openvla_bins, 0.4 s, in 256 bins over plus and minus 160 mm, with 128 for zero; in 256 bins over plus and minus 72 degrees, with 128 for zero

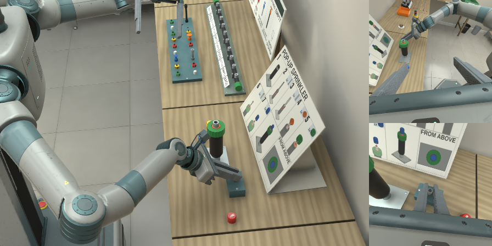R 159 160 1584, 76 30 58, 30 64 -71, 14. L -84 -301 1680, 0 98 -21, -95 -6 -31, 128. Camera 1258, -5 -74 -67

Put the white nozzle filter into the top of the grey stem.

121 83 102 128 124 124 21 128 128 128 128 128 128 255
